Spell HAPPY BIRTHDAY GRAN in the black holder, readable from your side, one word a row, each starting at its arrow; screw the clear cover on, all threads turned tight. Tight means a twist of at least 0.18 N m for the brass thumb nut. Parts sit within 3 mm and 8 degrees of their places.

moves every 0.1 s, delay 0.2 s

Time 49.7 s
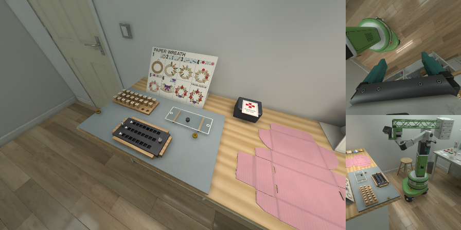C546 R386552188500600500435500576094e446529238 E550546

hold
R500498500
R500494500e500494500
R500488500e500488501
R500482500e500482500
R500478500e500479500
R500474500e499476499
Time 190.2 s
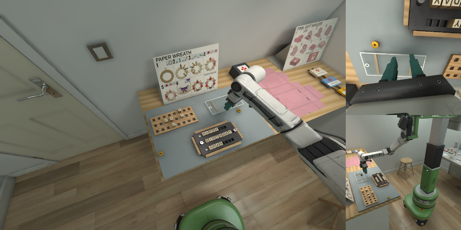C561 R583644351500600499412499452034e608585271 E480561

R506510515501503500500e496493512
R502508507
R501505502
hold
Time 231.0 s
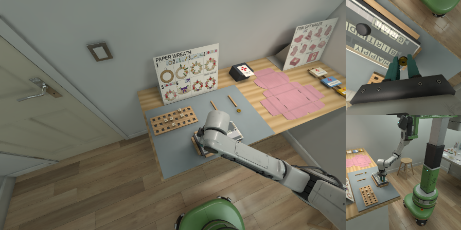C561 R537648295500600499440500420023e606599246 E480561

R499500501502559500500e502499502
R499500501501558500500e500500500
R500500501501558500500e497502498
R500500501501559500500e500500501
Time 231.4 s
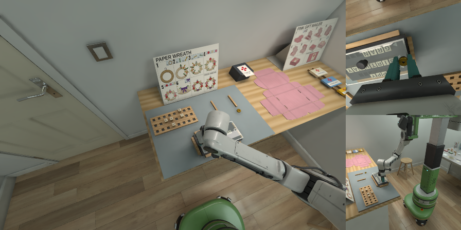C561 R537648295500600499400500492023e606599245 E480561

R500500501501559499500e501499501
R501500501501553499500e501499501
R501500500501544499500e500500499
R501500500501529499500e501500501
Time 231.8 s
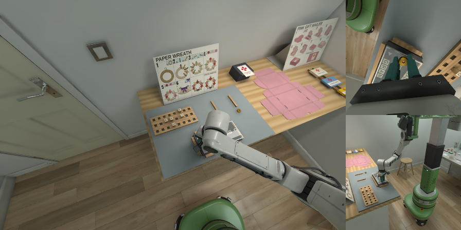C561 R537647295500600499426500568023e605599245 E480561

R501500500500514499500
hold
hold
R501500500500499500510
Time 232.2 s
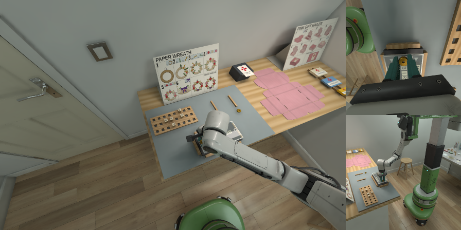C561 R537648295500600500455500589023e605599245 E480561

hold
hold
hold
hold
hold
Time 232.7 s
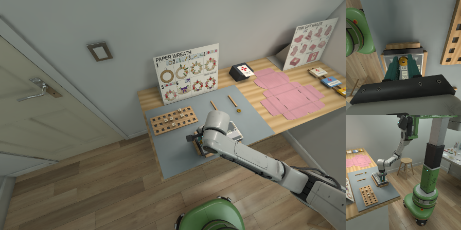C561 R537648295500600500455500589033e605599245 E480561

R500499500500498500500
R500499500500489500500
R500500500500477500500
R500500500500463500500
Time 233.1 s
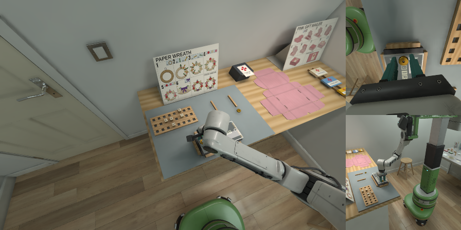C561 R537647295500600500449500586033e606598246 E480561

R500500500500452500500
R500499500500446500500
R500499500500445500500
R500499500500445500500e514462539
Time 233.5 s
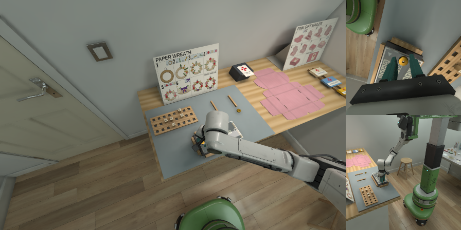C561 R537648295500600500408500540033e614588258 E480561

R500500500500445500500
R500500500499445500500
R500500500499446500500
R500499501500446500500
